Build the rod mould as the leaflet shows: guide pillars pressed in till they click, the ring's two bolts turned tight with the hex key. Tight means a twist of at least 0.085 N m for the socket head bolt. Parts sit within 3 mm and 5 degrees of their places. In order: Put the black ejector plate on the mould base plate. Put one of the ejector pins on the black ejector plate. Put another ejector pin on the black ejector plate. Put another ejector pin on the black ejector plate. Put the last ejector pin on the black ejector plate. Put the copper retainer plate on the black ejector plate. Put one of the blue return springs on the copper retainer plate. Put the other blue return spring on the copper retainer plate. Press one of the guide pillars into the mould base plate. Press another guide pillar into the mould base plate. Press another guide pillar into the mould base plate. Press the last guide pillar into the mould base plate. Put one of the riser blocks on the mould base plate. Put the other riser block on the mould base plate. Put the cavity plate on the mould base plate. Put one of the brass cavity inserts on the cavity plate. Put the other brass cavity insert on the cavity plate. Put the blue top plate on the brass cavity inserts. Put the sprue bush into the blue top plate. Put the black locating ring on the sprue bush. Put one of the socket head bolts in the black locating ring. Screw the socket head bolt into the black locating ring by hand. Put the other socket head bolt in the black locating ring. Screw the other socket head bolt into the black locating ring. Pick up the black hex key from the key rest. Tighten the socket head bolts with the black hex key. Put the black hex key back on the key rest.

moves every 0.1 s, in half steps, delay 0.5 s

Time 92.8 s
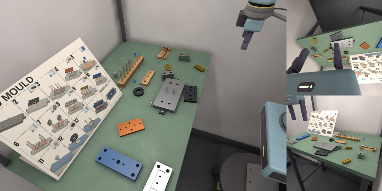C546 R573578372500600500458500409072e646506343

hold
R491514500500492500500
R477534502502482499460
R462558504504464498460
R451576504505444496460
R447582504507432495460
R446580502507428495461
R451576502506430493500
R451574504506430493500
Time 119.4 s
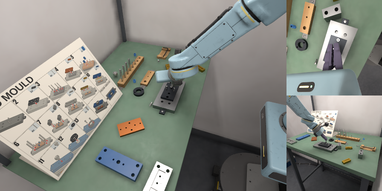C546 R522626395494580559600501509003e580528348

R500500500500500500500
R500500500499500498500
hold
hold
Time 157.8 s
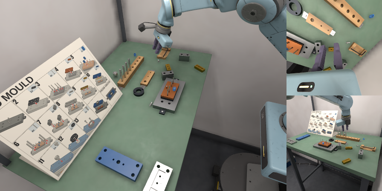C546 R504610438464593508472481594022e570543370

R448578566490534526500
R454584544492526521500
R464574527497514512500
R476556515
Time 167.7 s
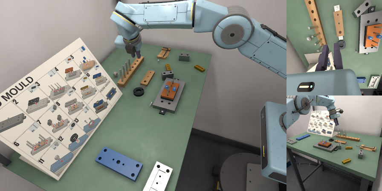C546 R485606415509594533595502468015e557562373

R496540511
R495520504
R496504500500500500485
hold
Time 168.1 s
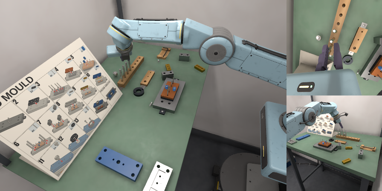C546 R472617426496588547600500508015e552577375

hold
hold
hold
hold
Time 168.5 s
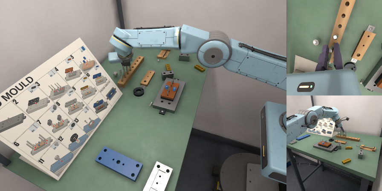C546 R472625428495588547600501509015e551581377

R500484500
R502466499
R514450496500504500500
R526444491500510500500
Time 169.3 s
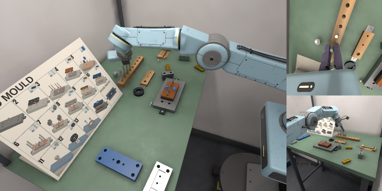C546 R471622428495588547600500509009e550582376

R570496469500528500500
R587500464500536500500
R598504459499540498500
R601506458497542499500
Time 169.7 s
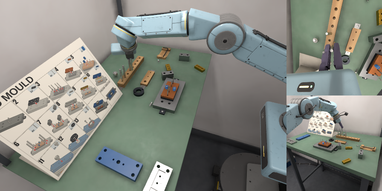C546 R480614425500588548600501499009e557564375

R601510458497540499500
R598514459499536498500
R579524465500528500500
R553530477500520500500
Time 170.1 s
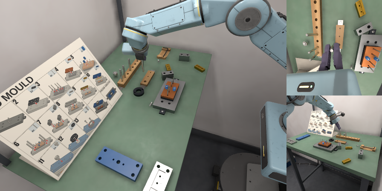C546 R495613419509588547598501478009e565548370

R527526488499510498500
R507516497
hold
R500502500
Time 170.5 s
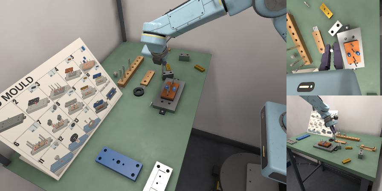C546 R517615410522588541587501451009e575535365

hold
hold
hold
hold
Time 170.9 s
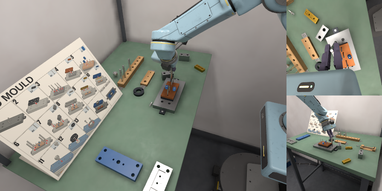C546 R525621406526588539582501443009e577533364

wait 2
R498504501
R497508499e499504507
R499510498
R502510499
R500510500
R500512500
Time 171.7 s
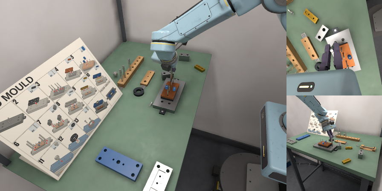C546 R525621406526588539582501443009e577534364

R500512500
R500510500
R500510500
R500510500
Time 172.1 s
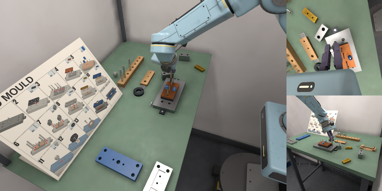C546 R524623406526588539582501443009e576534365

R500512500
R498516501
hold
R500512500
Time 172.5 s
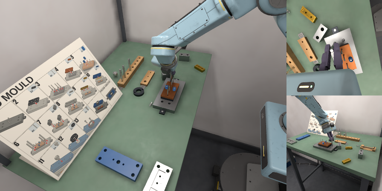C546 R524625406526588539582501443009e575535365

R500508500
R498504501
R498498501
R499496498
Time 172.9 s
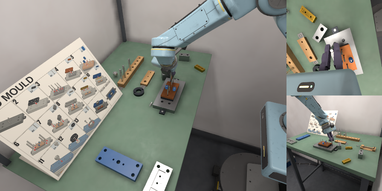C546 R525626406526588539582501443009e575536366

hold
hold
R500500500
hold
hold
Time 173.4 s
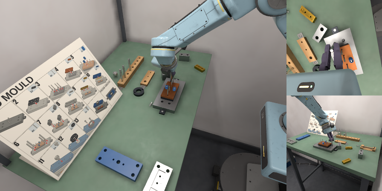C546 R525626406527588539582501443009e575536366

hold
R500500500500500500510
R500500500500500500506
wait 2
R500490500
R500462500
R496434502500498500500
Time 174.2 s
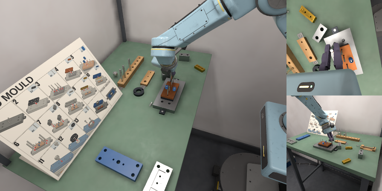C546 R525626406526588539582501443009e575536366

R485412506498492501500
R462414517496482502500
R426446535495464502500
R397478550495448502500
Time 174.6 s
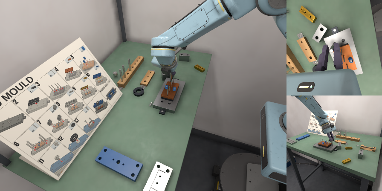C546 R525625406527588539582501443015e575535365

R389494555496440502500
R389502555499436503500
R389510555501434502500
R393524556505438502500
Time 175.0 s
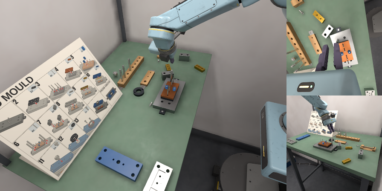C546 R521608408523589540586501449015e580531365

R405546557508444503500
R429564551507456501500
R458574538505474502500
R481570526
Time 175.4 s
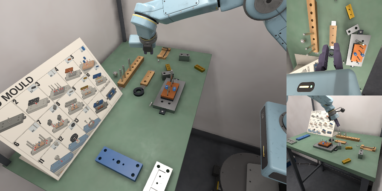C546 R497605419504590543600501490015e571542372

R491554515
R493536510500500500500
R495518504
R497506499500500500485
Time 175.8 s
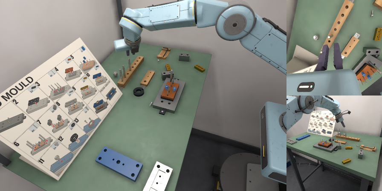C546 R477613431486589544595500530015e561561381

hold
hold
hold
hold
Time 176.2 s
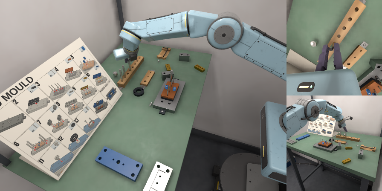C546 R474625435483588545594500534015e558569384

hold
R500484500
R500464500
R505440491
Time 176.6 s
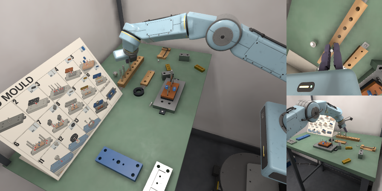C546 R474625435484588545594500534009e558570384

R512432482
R523446464
R535474445
R541486434
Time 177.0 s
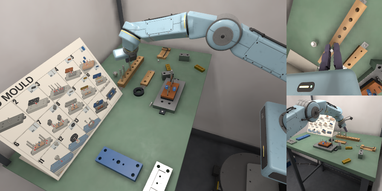C546 R474623435483588545594500534009e558569384

R549492424
R556496414
R560498404
R562500403e549436457
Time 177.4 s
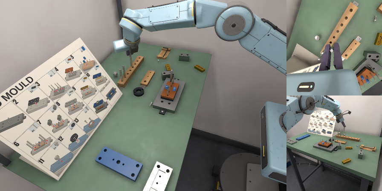C546 R478611429483588545594500534009e562560381

R563502405
R562504403
R558512404
R555524412
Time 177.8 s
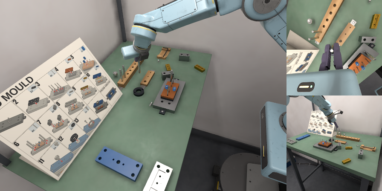C546 R489610412483588545594501534009e572542372

R539538439
R522548466
R508538488
R500518496
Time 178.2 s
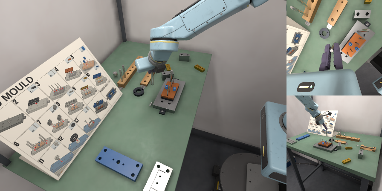C546 R503611390483588545594501534009e582529362

hold
R501502502
hold
R500500500
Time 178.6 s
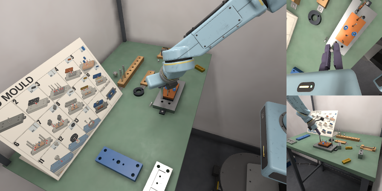C546 R510619378483588545594500534009e584526355

hold
hold
hold
R500502500
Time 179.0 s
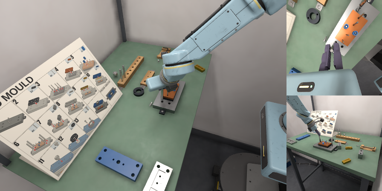C546 R510621378483588544594501534009e583526355

R500504500
R500508500
R500510500
R500510500
R500510500
R500512500
R500512500
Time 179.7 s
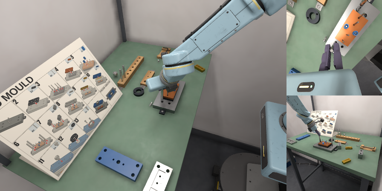C546 R510621378483588544594501534009e583527355

R500510500
R500510500
R499510498
R499512498
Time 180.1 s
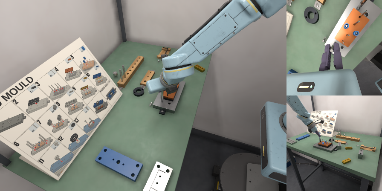C546 R510624378484588545594500534009e582527355

R500516500
hold
R499512498
R499508498
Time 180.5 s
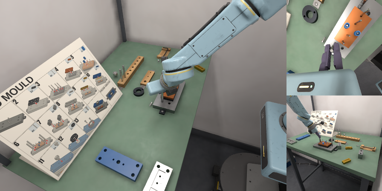C546 R510626378483588545594501534009e581528355

R499502498
R500498500
R499496498
hold
hold
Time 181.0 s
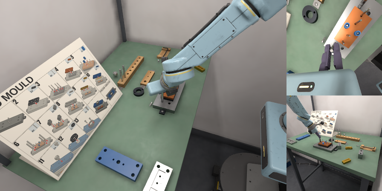C546 R510626378483588545594501534009e581528355

R500500500500500500500
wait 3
R500500500500500500510
R500500500500500500506
hold
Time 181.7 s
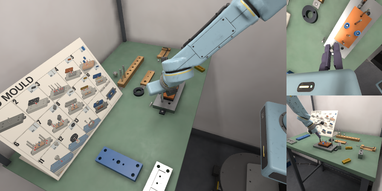C546 R510626378483588545594500534009e581528355

hold
R500496500
R500476500498500501500
R498452501
R484434514500494500500
R465430529500490500500
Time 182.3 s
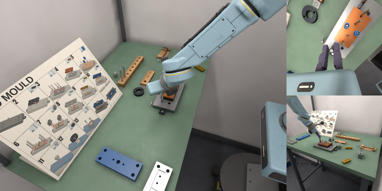C546 R510626378484588545594500534015e581528355

R441452550500482500500
R421478563500474500500
R410496573500470500500
R410500573500466500500
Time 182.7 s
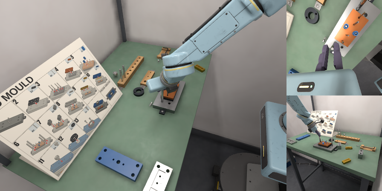C546 R510621378483588544594501534015e583526355

R411502572501466502500
R410508573501466502500
R414522568500470500500
R421536563500474500500
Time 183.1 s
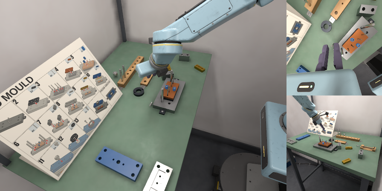C546 R498610388478588542588500547015e582529362

R443550545501482502500
R467560525
R482552510
R487540506
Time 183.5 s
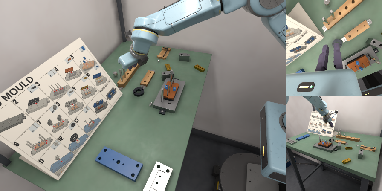C546 R478610404468588535574500567015e572542375

R493522503
R497508499500500500485
R498500496
hold
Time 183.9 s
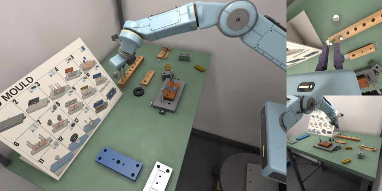C546 R466620414464588531565500576015e562560382

hold
hold
hold
R500482500
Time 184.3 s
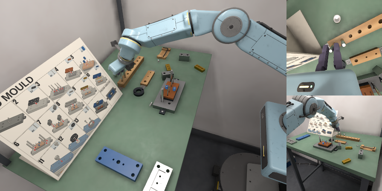C546 R464626415464588531565500576013e560564382

R500460500
R500434500
R502414499
R507398497
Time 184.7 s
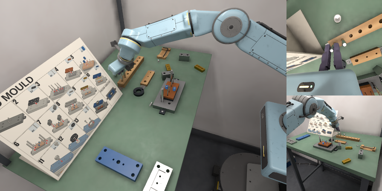C546 R464626415464588531564500576009e560564382

R513392490500502500500
R533420475500506500500
R554454459500510500500
R568470451500512500500
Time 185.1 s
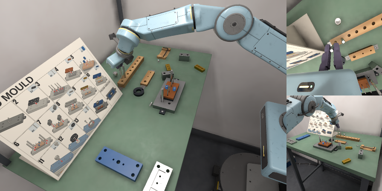C546 R464615415464588531564500576009e561561381

R576482445500512500500
R581494440499514498500
R587498435499516498500
R592500431499518498500
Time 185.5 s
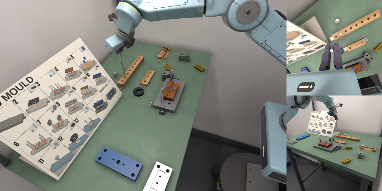C546 R469596411464588532567500574009e565552378

R595502428500518500500e568444457
R594508430500518500500
R587530435499516498500
R576552440499514498500
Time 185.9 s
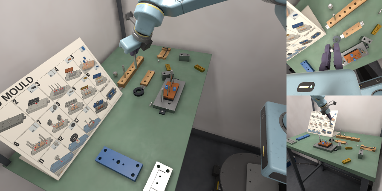C546 R487592398468588535574500567009e580533371

R552582460499512498500
R526598480499508498500
R509592492
R503572497500502500500
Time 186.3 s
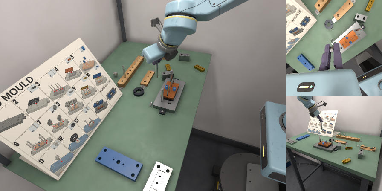C546 R507594383472588539582501557009e595520361

R502542499
R500518500
hold
R500502500
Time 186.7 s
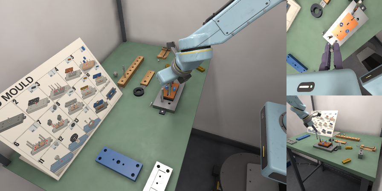C546 R517613375476588541586500550009e596519356

hold
hold
R500498500
hold
